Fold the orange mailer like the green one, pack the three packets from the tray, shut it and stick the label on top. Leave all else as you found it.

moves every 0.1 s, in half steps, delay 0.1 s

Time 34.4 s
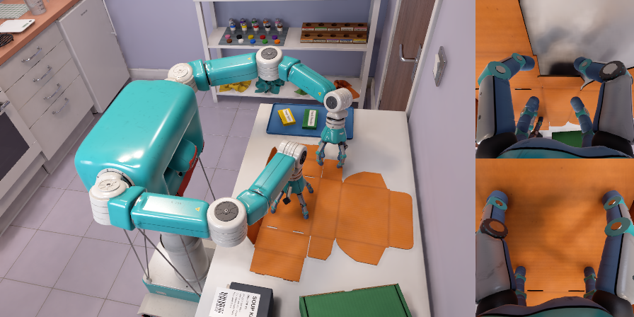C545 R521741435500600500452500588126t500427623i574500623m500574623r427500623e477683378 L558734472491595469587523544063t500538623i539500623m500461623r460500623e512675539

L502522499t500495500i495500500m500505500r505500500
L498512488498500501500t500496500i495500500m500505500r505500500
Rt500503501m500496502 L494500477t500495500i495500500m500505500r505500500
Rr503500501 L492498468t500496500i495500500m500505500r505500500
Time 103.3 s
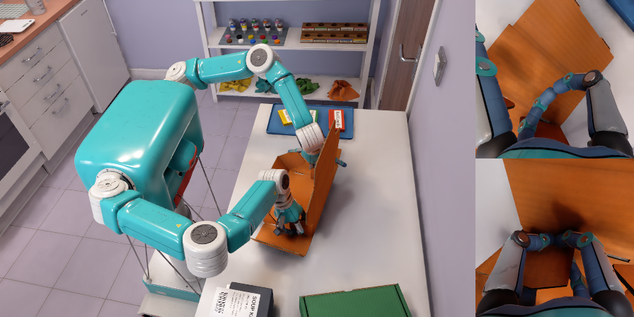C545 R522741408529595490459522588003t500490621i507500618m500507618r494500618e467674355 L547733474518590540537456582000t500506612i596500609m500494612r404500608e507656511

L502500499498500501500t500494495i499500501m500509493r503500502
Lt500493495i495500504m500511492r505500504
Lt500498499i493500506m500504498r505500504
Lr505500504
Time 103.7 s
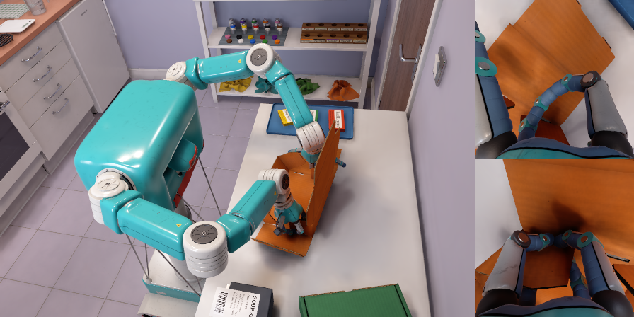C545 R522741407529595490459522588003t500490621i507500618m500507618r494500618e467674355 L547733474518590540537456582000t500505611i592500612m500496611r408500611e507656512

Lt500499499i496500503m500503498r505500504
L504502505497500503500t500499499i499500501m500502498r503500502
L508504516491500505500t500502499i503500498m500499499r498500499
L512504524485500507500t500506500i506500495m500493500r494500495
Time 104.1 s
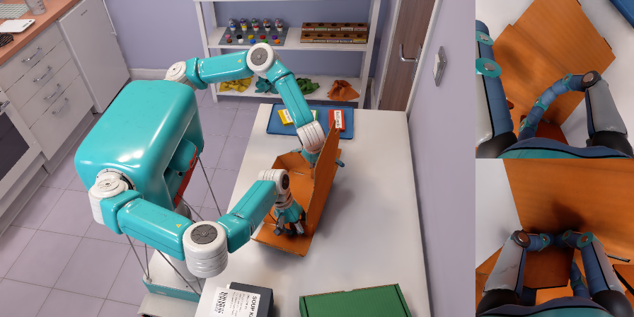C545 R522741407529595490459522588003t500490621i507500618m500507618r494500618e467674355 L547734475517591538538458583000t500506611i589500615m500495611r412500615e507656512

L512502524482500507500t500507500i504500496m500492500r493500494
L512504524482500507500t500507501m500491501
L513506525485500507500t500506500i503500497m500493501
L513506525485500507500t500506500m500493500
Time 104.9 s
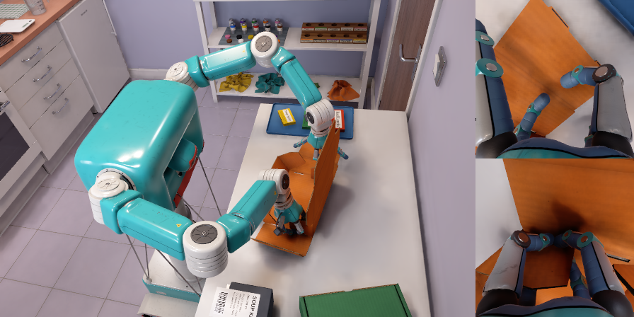C545 R522741408529595490459522588003t500490621i507500618m500507618r494500618e467674355 L552736486507599515541484590024t500519611i591500613m500481611r408500612e510657532

L512506524484498508500m500496500
L512506524484498508500t500506500m500494500
L512506524484500508500t500504500m500496500
L514506523485500507500t500506500m500494500
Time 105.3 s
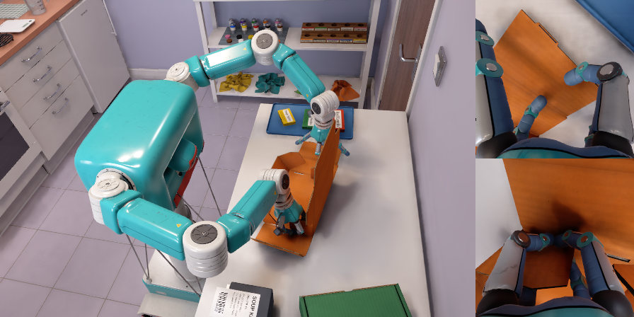C545 R522741408529595490459522588003t500490621i507500618m500507618r494500618e467674355 L554738491500600501541499591037t500525611i591500613m500475611r408500612e510661543

L512508521487500506500m500496500
L509516514490500503500
L504522505493500504500t500501500
L499520496
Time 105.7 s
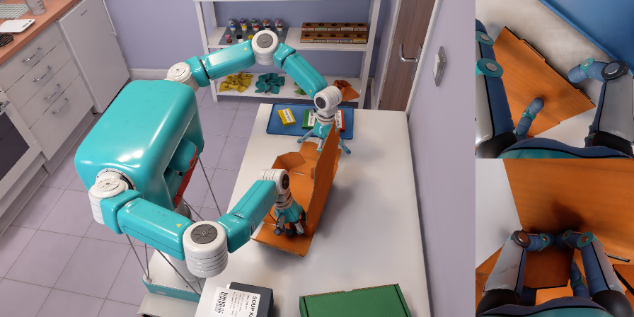C545 R522741408529595490459522588003t500490621i507500618m500507618r494500618e467674355 L556741494497600493541508591045t500529611i591500613m500471611r408500612e510665547

L497512490498500501500
L494506487498500501500
L494506484497500503500
L494506487
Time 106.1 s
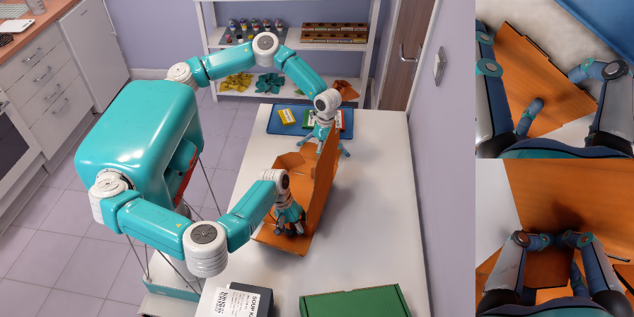C545 R522741408529595490459522588003t500490621i507500618m500507618r494500618e467674355 L555742492496600491541510591045t500530610i591500613m500471611r408500612e510665546

Li505500495m500503499
Lt500495499i503500497m500507497r498500499
Lt500492498i500500499m500511495r502500501
Lt500498501i502500498m500497501r497500497
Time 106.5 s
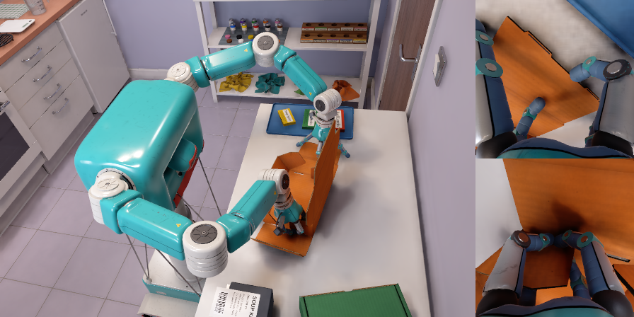C545 R522741407529595490459522588003t500490621i507500618m500507618r494500618e467674355 L555742492496600491540510591042t500531610i591500613m500475609r407500612e510665546

L496500493491500505500t500498502i504500497r496500497
L497488490478500511500i505500496
L497478490469500516500i504500497
L495468488464500517500t500495500i503500497
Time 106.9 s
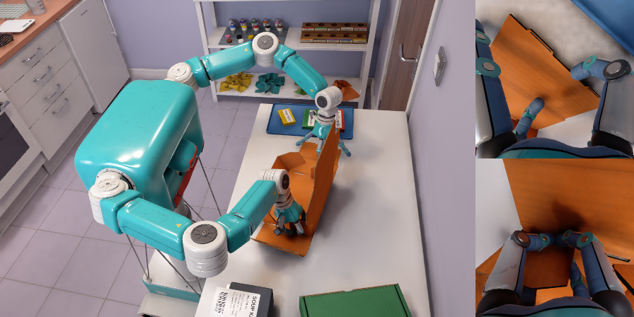C545 R522741407529595490459522588003t500490621i507500618m500507618r494500618e467674355 L554739491490597478539524589049t500533613i593500611m500471611r404500609e509667550

L494460487467502514500t500493498i503500497
L493458482475502511500
L491460474482500510500t500491497i502500498
L487466469486502509500t500491497
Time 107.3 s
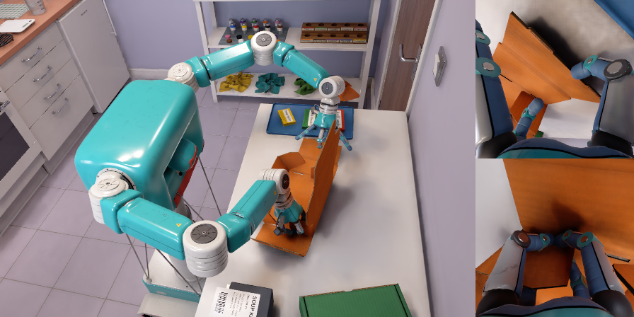C545 R522741407529595489459522588003t500490621i507500618m500507618r494500618e467674355 L554732490484591462537541583049t500533612i593500611m500471611r404500608e508668555

L493478482495502504500t500491498
L506496510507502496500t500492499i502500498
L517520533518502493500i502500498
L517544536524500491500t500498500i504500496
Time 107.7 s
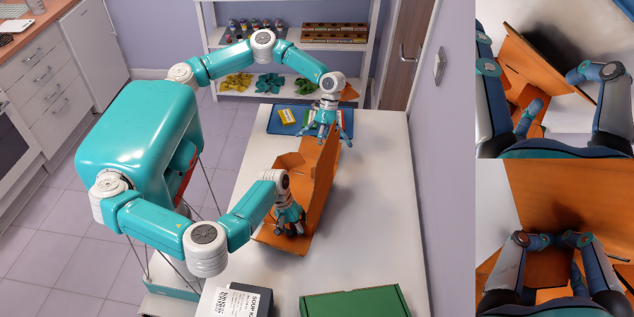C545 R522741408529595490459522588003t500490621i507500618m500507618r494500618e467674355 L554729492484592465538538584040t500524610i591500613m500471611r404500608e508667555

L510554521525500489500
L503552503522500489500t500504501
L497536490516500492500t500505501
L493516482510500497500t500505501
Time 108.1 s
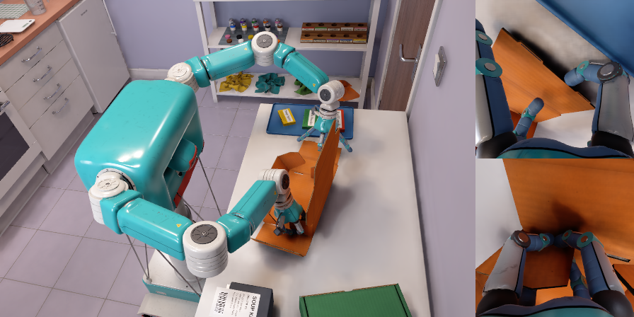C545 R522741408529595490459522588003t500490621i507500618m500507618r494500618e467674355 L555740494491598480540522589042t500526610i592500612m500471611r404500608e509668551

L493502480
L493500480502500499500
L489494475509500495500
L488482471525500489500e503464453
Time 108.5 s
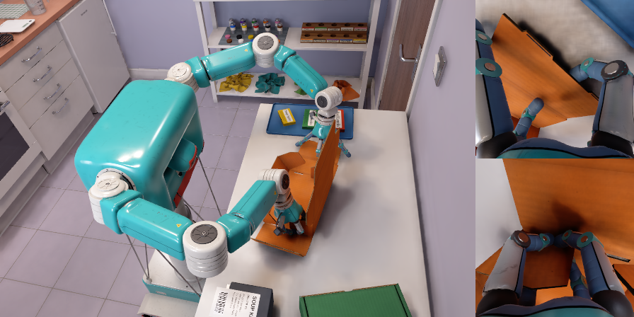C545 R522741408529595490459522588003t500490621i507500618m500507618r494500618e467674355 L553740489493599485540517590045t500529611i592500612m500471611r404500608e510666548

L487474466538500484500e501448429
L487474469546500480500
L492480478538500484500
L497490487521500490500
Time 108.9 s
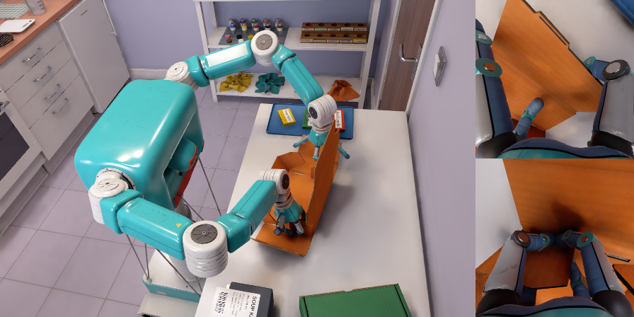C545 R522741407529595490459522588003t500490621i507500618m500507618r494500618e467674355 L551735484506599514540485590047t500531612i592500612m500471611r404500608e510657532

Lt500497499
hold
Lt500496499
L500502497510502497500
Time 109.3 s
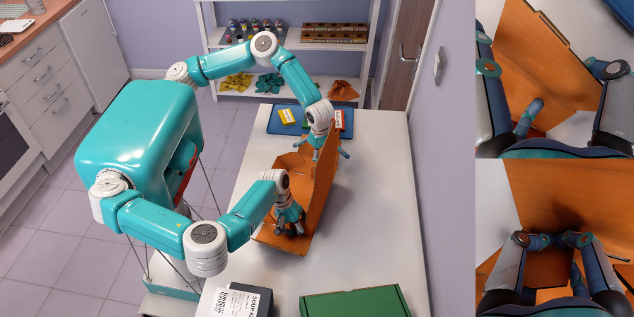C545 R522741408529595490459522588003t500490621i507500618m500507618r494500618e467674355 L551735484508598516540482590047t500531611i592500612m500471611r404500608e509656531

L500508497531502487500t500496499
L500512497546500480500
L500512497549500477500
L497510490541500481500t500499500m500503499
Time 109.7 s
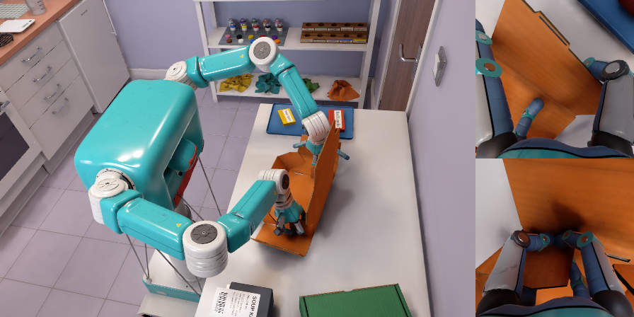C545 R522741408529595490459522588003t500490621i507500618m500507618r494500618e467674355 L551736485520588543536453580045t500530611i592500612m500471611r404500608e508656517

L491508476528500487500t500495498i502500498m500510496r503500503
L490504472516500494500t500490495i499500500m500515492r505500504
L489502475506502501500t500486493i497500502m500516491r505500504
L492498481498500501500t500489495i497500503m500511494r505500504
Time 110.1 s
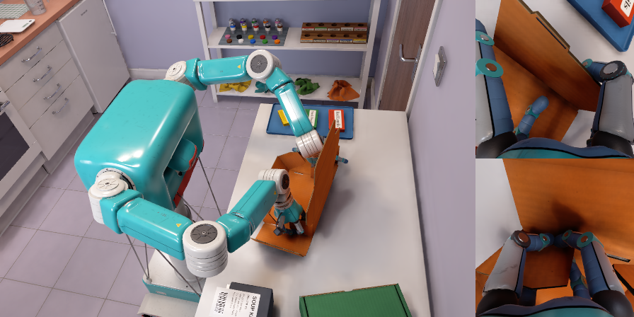C545 R522741407529595490459522588003t500490621i507500618m500507618r494500618e467674355 L550736480525580555533440573025t500523609i589500615m500485604r408500612e506659507

L494494487494500502500t500488495i498500502m500511497r505500504
L495494488495500504500t500493498i498500502m500504502r505500504
L498492491495500504500t500492498m500504501r506500504
L497492490494500505500t500497499i497500502m500500502r506500504
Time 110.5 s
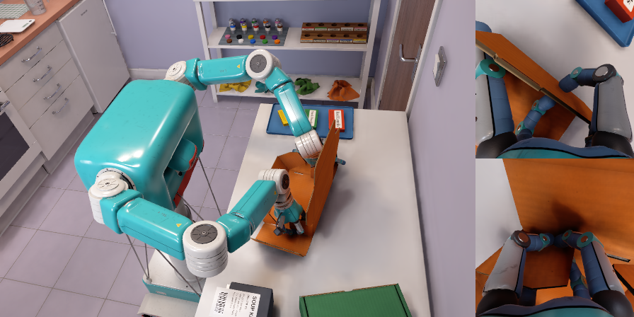C545 R522741408529595490459522588003t500490621i507500618m500507618r494500618e467674355 L549735478524582552533443575008t500515607i585500617m500493603r413500616e506658507

L497492490493500504500t500502504i511500491m500490508r491500493
L497494490493500504500i511500491m500494507
L497494490492500506500t500497500i507500494m500501502r493500495
L497496490492500506500t500491494i498500501m500511493r500500499
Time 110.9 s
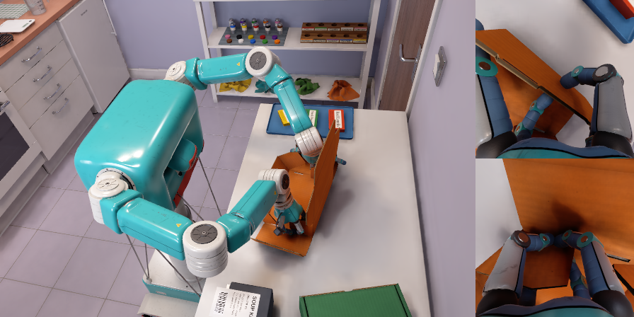C545 R522741408529595490459522588003t500490621i507500618m500507618r494500618e467674355 L548733476522585548535448578016t500518611i594500611m500488609r406500611e506656509

L498498491493500504500t500486490i495500504m500516487r505500504
L498498494493500504500i495500504m500512490r505500504
L498498494493500504500t500487492i495500504m500509496r505500504
L497500490492502506500t500490494i494500504m500501503r505500504
